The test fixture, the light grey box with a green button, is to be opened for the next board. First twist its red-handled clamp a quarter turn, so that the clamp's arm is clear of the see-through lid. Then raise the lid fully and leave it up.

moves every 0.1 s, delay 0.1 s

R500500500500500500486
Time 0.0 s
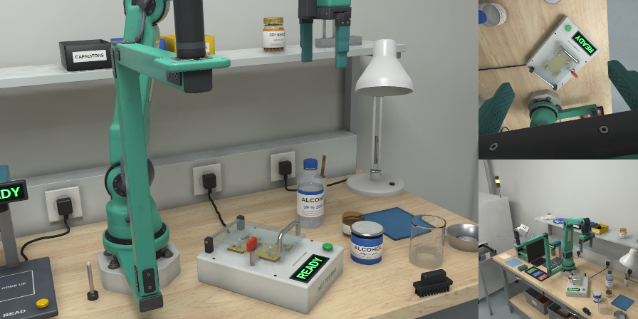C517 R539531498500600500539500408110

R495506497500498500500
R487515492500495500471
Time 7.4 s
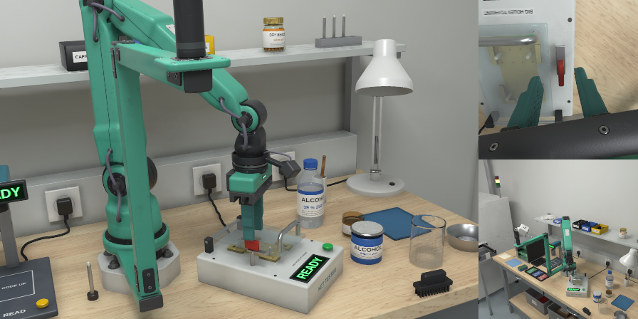C517 R504605477500600500476500403038

R533490521500442500500
R535498522500441500500
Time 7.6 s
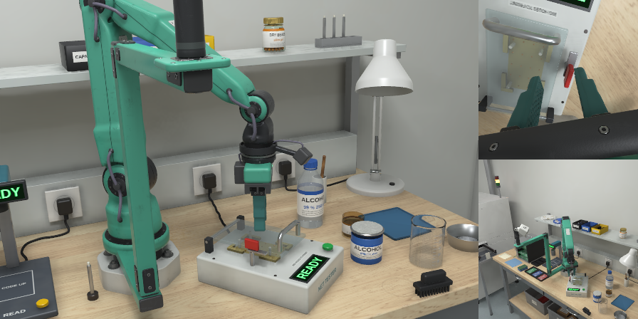C517 R509603480500600500507500400038

R534503522500442500500
R530510519500446500500
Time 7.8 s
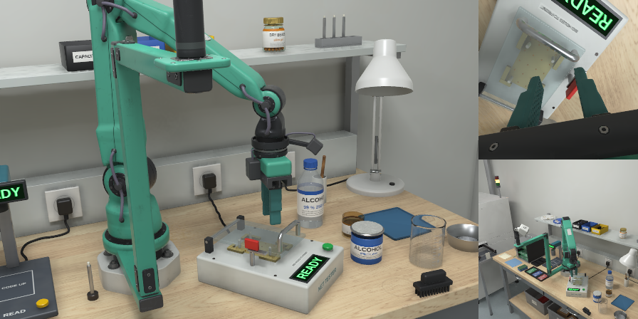C517 R515602483500600500539500408038

R524515515500451500500
R516520510500463500500
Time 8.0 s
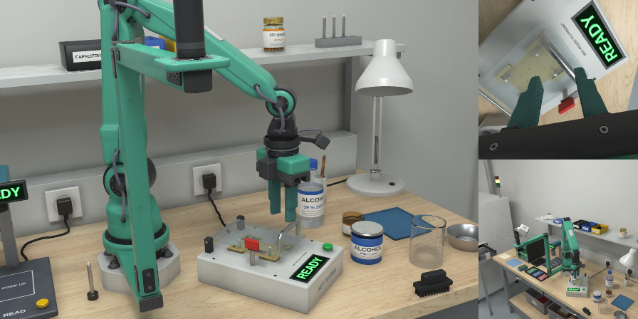C517 R520604486500600500565500424038

R509522506500474500500
R504521503500486499500
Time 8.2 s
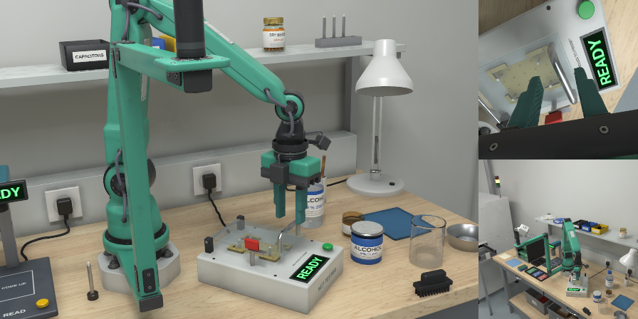C517 R523607488500600500580500439038

R502518501
hold
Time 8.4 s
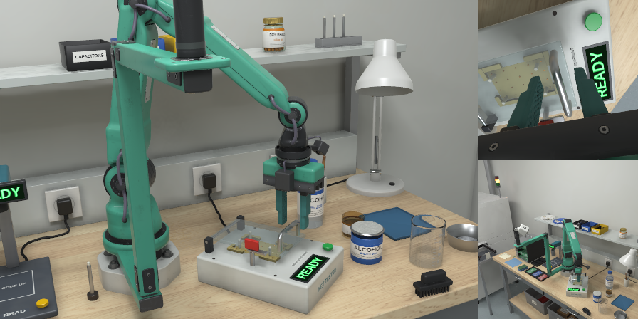C517 R523611488500600500584500446038

R500506500
hold
